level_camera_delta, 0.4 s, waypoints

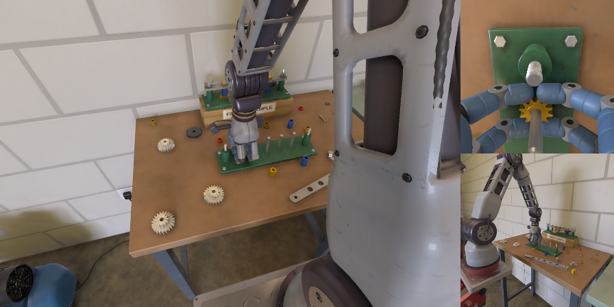R 35 479 432, 0 100 0, -27 0 96, 2, tips 19 -11 129, 18 8 128, -18 9 128, -18 -10 129. Base. Head -15 48. Camera 497, 0 74 68, 100 0 0

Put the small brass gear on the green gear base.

R500505500500500500498t500500499i500499500m500499500r500501500 B500500500
